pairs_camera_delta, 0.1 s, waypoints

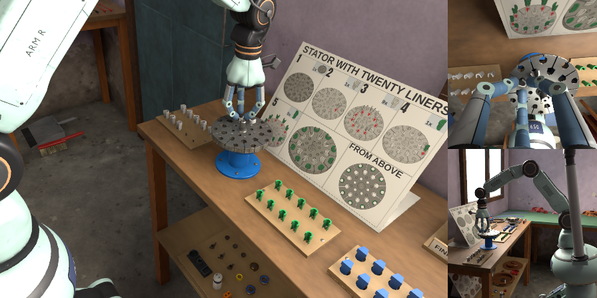R 43 -92 859, -7 80 60, 7 60 -80, 16, tips 0 -16 147, 14 8 147, -14 8 147. Base. Camera 568, 7 -80 -60

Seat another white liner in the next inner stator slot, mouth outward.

position x=-27 y=-34 z=-1 rotation rx=+1.4 ry=-10.8 rz=-8.1 grip=+5 thumb thumb_x=+0 thumb_y=-2 thumb_z=+0 index index_x=+2 index_y=+1 index_z=+0 middle middle_x=-2 middle_y=+1 middle_z=+0 | base forward=+0 left=+0 turn_left=+0.0
